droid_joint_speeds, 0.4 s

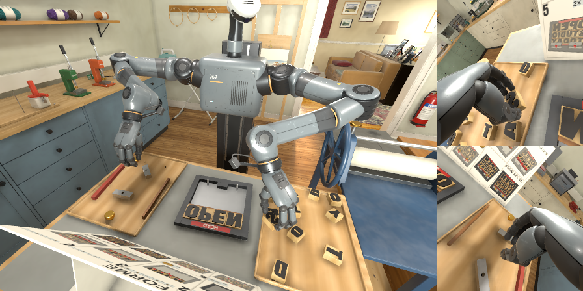R joints 37 93 -47 139 51 -59 66, 505 -232 112, -1 -1 -100, 100 9 -1, 18, tips 17 29 124, 25 64 124, 6 64 124, -13 40 67. L joints 66 72 -77 121 49 -92 117, 568 253 78, 0 0 -100, -65 -76 0, 37, tips 17 -20 124, 26 -73 125, 6 -73 124, -13 -40 59. Torso joints 647. Base. Camera 945 201 538, -80 -23 -55, -29 96 2

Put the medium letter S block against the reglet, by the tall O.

[0.00, 0.00, 0.00, 0.00, 0.00, 0.00, 0.00, 0.82, 0.000, 0.000, 0.000, 0.000, 0.000, 0.000, 0.000, 0.000, 0.000, 0.000, 0.000, 0.000, 0.06, -0.26, 0.00, 0.19, -0.15, 0.01, -0.22, 0.76, 0.000, 0.000, 0.000, 0.000, 0.000, 0.000, 0.000, 0.000, 0.000, 0.000, -0.001, -0.002, 0.001, 0.000, 0.000, 0.000]
